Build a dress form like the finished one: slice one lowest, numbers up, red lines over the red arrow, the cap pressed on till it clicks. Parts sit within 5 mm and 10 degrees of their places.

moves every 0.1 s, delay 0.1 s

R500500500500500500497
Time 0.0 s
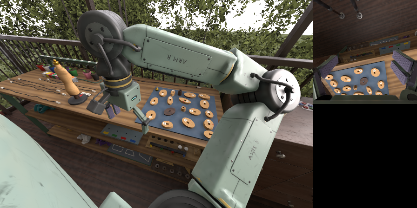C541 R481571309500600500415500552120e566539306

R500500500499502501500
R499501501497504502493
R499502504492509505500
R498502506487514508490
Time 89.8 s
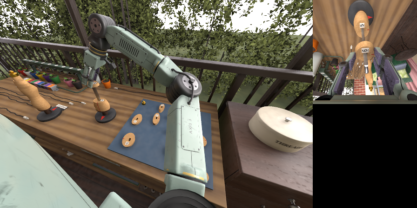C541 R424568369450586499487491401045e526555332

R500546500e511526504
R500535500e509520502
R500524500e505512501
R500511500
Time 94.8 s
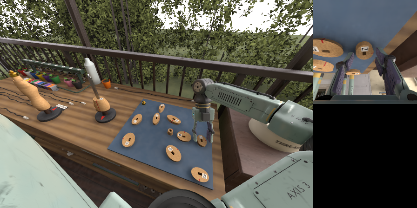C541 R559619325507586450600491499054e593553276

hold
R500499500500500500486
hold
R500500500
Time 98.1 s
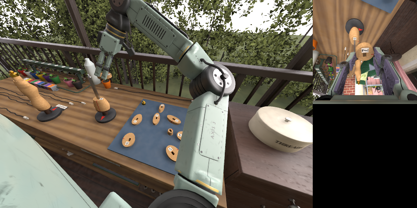C541 R442548362450587494495491401043e534543325

R454498518501507501500e455499509
R468500512e467503507
R483502507e481505505
Re493504503
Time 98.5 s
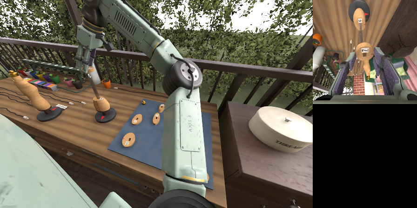C541 R425546368449586498487491401043e519543328

hold
hold
R500500501
hold
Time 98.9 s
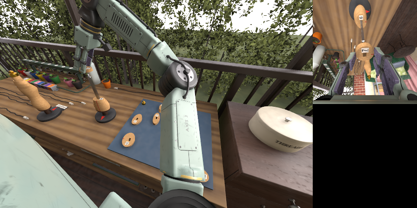C541 R424547369449586499487491401043e519543328

R500504500
R500512500
R500517501
R500516501
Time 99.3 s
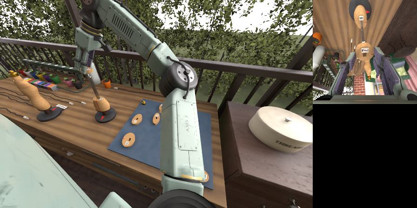C541 R424549369449586499487491401043e520545329

R500513500
R500513500
R500519500
R500528500e512513503
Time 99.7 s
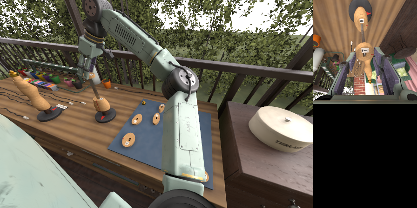C541 R424556369449586499487491401043e523550330

R500537500e514518504
R500542500e514522505
R500546500e513525505
R500545500e512524504
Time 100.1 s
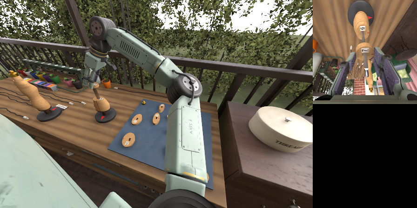C541 R424570369449586499487491401043e527556332

R500537500
R500525500
R500514500
R500506500
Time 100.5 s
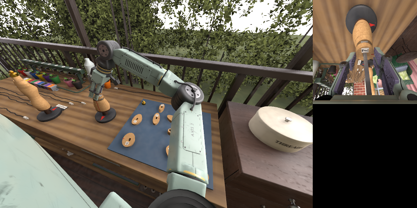C541 R424585369449586499487491401043e531565333

hold
hold
R500500500500500500512
hold
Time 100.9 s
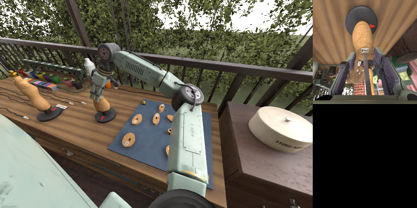C541 R424587369449586499487491401043e532566333

hold
hold
hold
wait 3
R513498499
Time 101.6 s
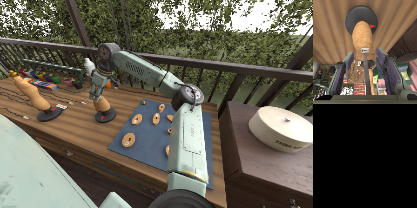C541 R424587369449586499487491401056e532566333

R528496496
R544493492e539500488
R554491487e547500483
R557488479e549501479
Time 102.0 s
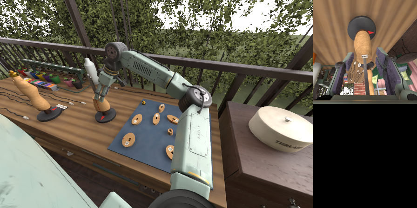C541 R435585367449586499487492401056e541566330

R556486471499501500500e548502476
R554486464499502499500e549502471
R552487461499502499500e547503468
R551489460499502499500e544506466
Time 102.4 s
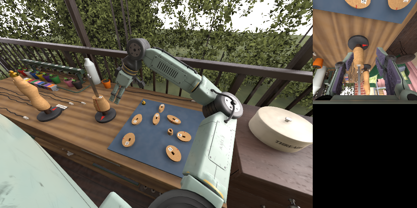C541 R458580356449586501485492401056e563567320

R552492459499503500500e543509462
R552495458499503500500e542512458
R551498459499503499503e537513457
R552502459499503499503e536518452
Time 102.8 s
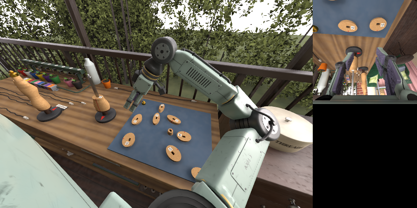C541 R483576337449586504480492402056e585572299

R552505459499504499500e533522449
R551508460499503500500e528526447
R550512460499503500500
R550516460499503499500
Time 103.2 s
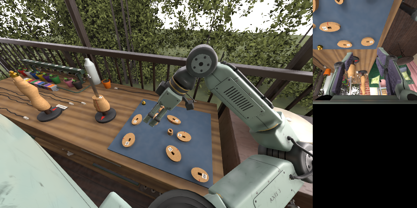C541 R502578323449586507475492404058e596580282

R550518461499503499500e514529433
R550521462498503499500e511521419
R549524462498503499500e503510408
R547527462499503499500e493504399
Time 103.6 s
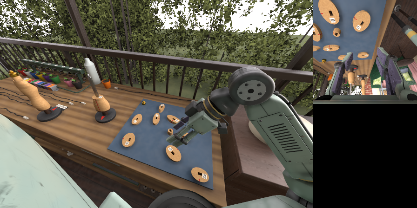C541 R523586306450586509470492405058e602593254

R545528464499503500500e482499402
R541532468e475500413
R535535473500501499500e472500432
R522533483e478504457
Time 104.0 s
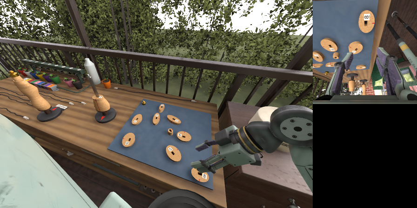C541 R543598291449586510466491406058e596595213

R510527492e486503476
R503516498499500499500e494499489
Re499498497
R500500500
